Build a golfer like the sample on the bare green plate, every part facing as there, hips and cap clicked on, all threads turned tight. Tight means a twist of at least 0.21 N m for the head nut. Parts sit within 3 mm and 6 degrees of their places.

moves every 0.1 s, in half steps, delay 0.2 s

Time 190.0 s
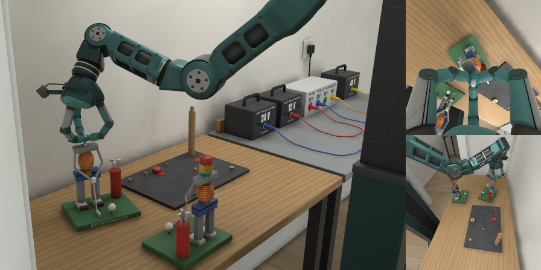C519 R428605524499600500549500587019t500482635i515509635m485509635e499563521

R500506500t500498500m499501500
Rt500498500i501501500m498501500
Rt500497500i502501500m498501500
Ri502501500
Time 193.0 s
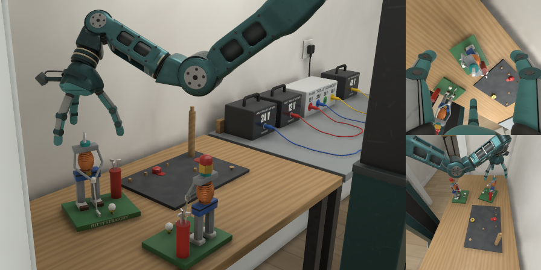C519 R428596524499600500549501587148t500416652i573542652m428542653e497561522

R548484522500518500500t500510500i490494500m509495500
R568490532500524500500t500507500i490495500m509495500
R583496541501532498500t500505500i490494500m509495500
R593500545500536497500t500505500i490494500m509495500
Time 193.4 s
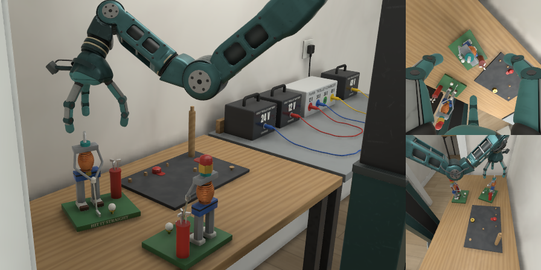C519 R435591528498600500557501582125t500429653i561535653m439535653e500563523

R596508545498536499500t500506500i490494500m509495500
R594514544500536500500t500507500i490494500m509495500
R593518545501536498500t500508500i490494500m509495500
R593522545500534497500t500508500i490494500m510495500
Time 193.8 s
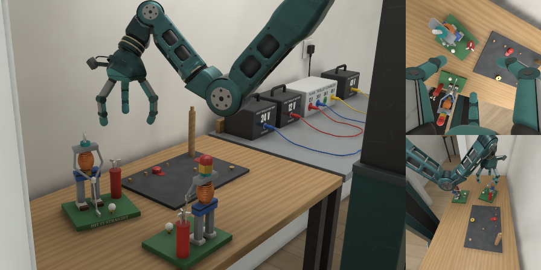C519 R455591537498600500576501565102t500437653i549528653m450529653e514574525

R591528544500534497500t500509500i490494500m510494500
R590534543501534498500t500508500i489494500m510494500
R586542541501534498500t500509500i489494500m511494500
R583550538501532498500t500512500i489494500m511493500
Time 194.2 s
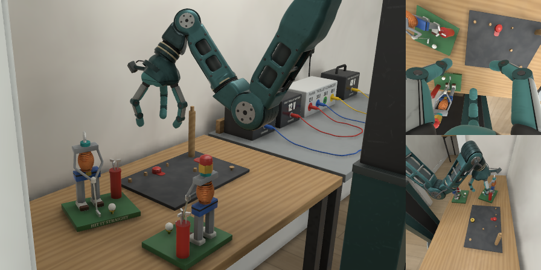C519 R474596546499600500590501544076t500447653i537521653m461522653e529581525

R577560537501528498500t500512500i495497500m510494500
R569568534500526500500t500512500i496498500m506497500
R557576527500522500500t500513500
R544580521501516498500t500510497i485492494m514492494
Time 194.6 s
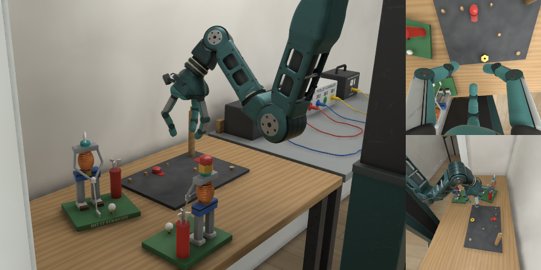C519 R492608554499600500597501523050t500461653i526515653m474515653e544587519

R529574515501510498500t500502500i499499500m501499500
R516564509501506498500t500504499i497498499m504498499
R507548505t500500501i506503502m494503502
R502534501500502500500
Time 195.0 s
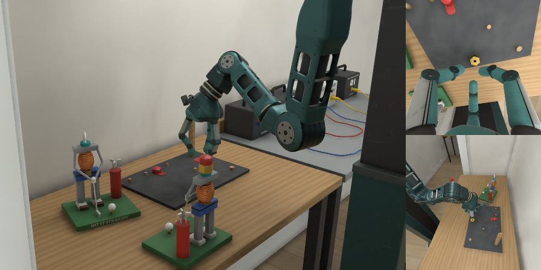C519 R500624558500600500599500512033t500471652i519511651m480511651e553589511

R500520500t500499501
R501512498
R501506498
R500502500
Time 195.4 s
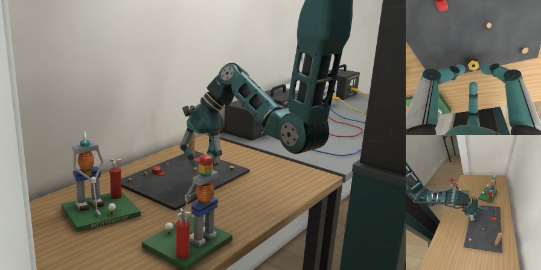C519 R501630559500600500599500511038t500472652i523513652m477514652e555589509

hold
hold
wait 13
R501512498
R501524498500502500500
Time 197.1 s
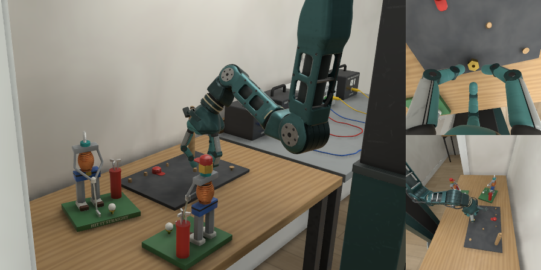C519 R501631559500600500599500511038t500472653i524514652m476514652e555589508

R501540498
R501548498
R500544500
R500534500502500501500t500503500i498499500m502499500
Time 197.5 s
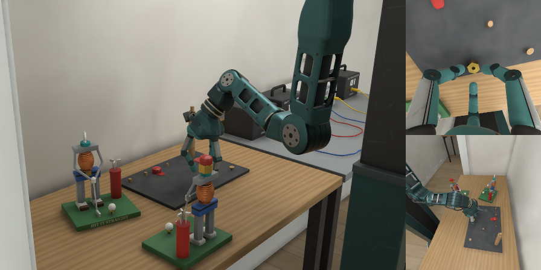C519 R501636559500600500600500510038t500472653i524514652m476514652e556589507

R500522500t500505500i496498500m504498500
R500514500t500505500m504498500
R500506500t500505500i496498500m504497500
Rt500505500i496498500m504497500
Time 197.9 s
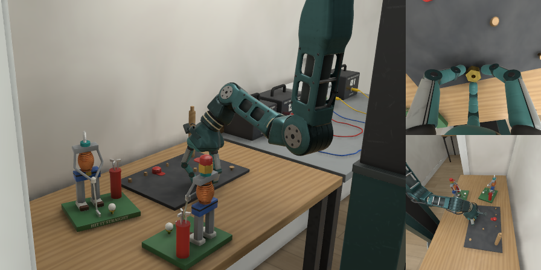C519 R501643558500600500600500510034t500475653i522513652m478513652e557589506

Rt500501500i499500500m501499500
Rt500504498i496498498m505497497
Rt500507496i492495495m509495495
Ri491495495m509495495
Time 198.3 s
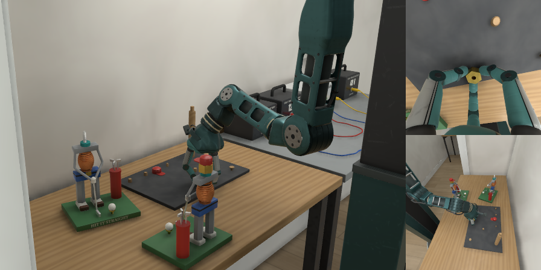C519 R501644558499600500600501510027t500479653i519511652m481511653e557589506

Rt500507497i492495496
R500498500m509495496
R500490500
R500480500
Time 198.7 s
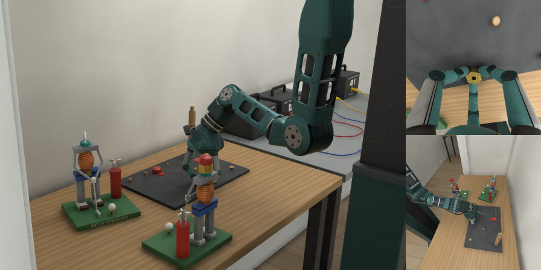C519 R501644558499600500600500510024t500480652i518510651m482510652e557589506

R500476500
R500478500
R500484500
Rt500507497i491495496
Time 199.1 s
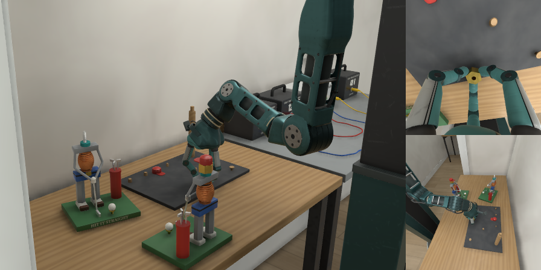C519 R501640558499600501600501510024t500480652i518510651m482510652e557589506

hold
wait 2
R500486500
R498470499
R497448498
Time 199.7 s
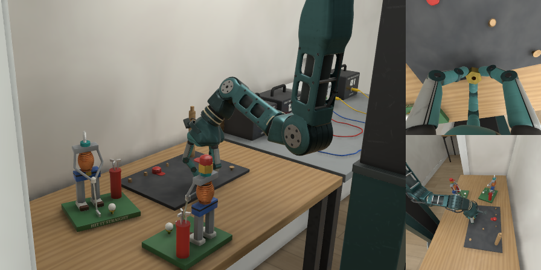C519 R501639558499600500600500510024t500480652i518510651m482510652e557589506

R492432497500498500500
R483414493500494500500
R472406488498492499500
R459406481498490499500
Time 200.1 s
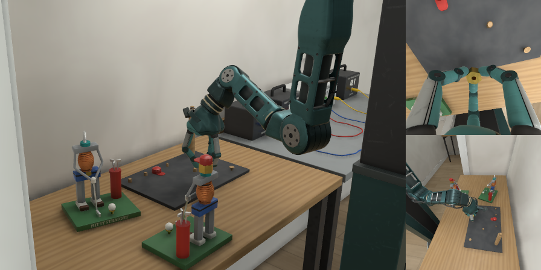C519 R500629558499600501599501510024t500480652i518510651m482510652e555589508

R449410475498486499500
R440418470500482500500
R432426468500480500500
R425436465500480500500
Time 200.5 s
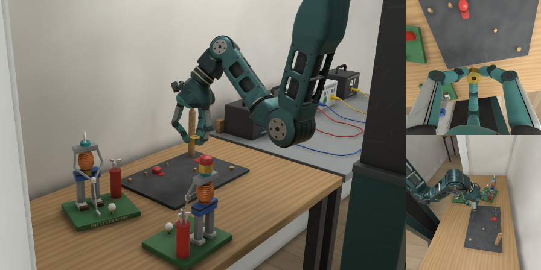C519 R492610554500600500598500518024t500480652i518510651m482510652e547588516

R419442463498478499500
R415452460498476499500
R412458458500476500500
R410466457499476502500
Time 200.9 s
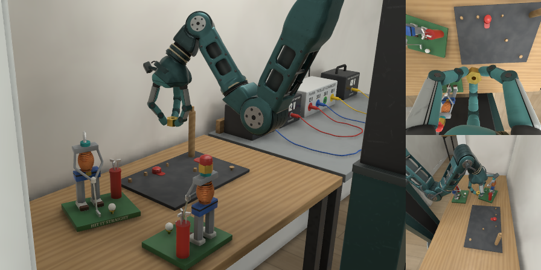C519 R477595547500600501595500533024t500480652i518510651m482510652e532583523

R409470456499474502500
R406478456499474502500
R406484456499474502500
R409490459500474500500
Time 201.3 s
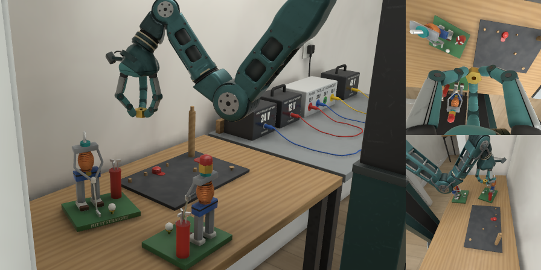C519 R458588538501600500587499549024t500480652i518510651m482510652e516575525

R415496460502476501500
R426502466500480503500
R442506472499484502500
R459510481499488502500
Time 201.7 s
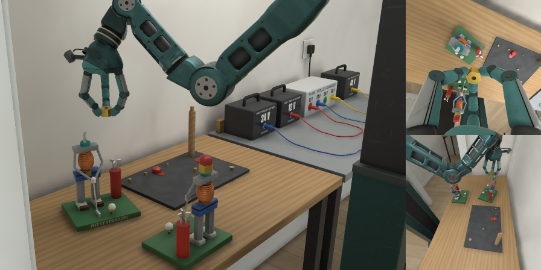C519 R438586529501600501576499565024t500480652i518510651m482510652e502566523

R474512489499492502500
R488512496
R496510499
hold
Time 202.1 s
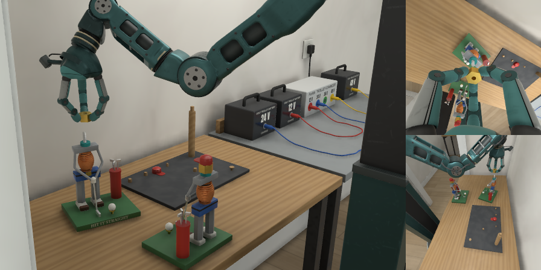C519 R429588524501600500570499572024t500480652i518510651m482510652e497561521

hold
hold
hold
hold
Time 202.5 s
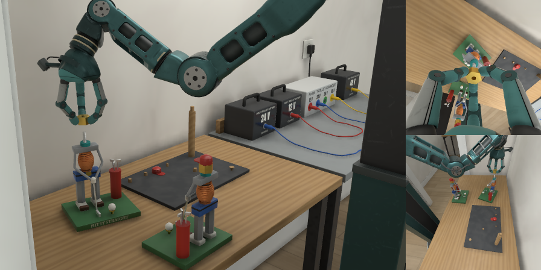C519 R428589524500600500569500572024t500480652i518510651m482510652e497561521

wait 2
R502510501
R502520501
R500526503502500501500
R499524502
R500518500
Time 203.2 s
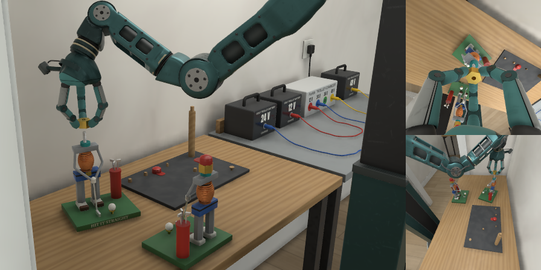C519 R428592524500600500570500572024t500480652i518510651m482510652e498562521

R501510498
R500506500
hold
hold
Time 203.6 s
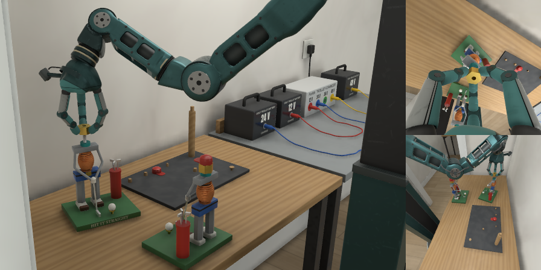C519 R428595524500600501570500572024t500480652i518510651m482510652e499563520

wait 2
R502506501
R502514501
R502518501498500499500
R502516501
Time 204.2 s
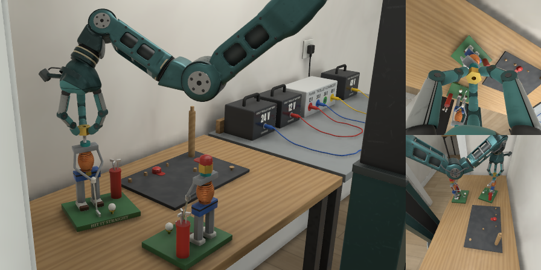C519 R428596524500600501569500572024t500480652i518510651m482510652e499564520

R500512503
R500508503499508502500
R502504501500542500500
R502502501500580500500m510494495
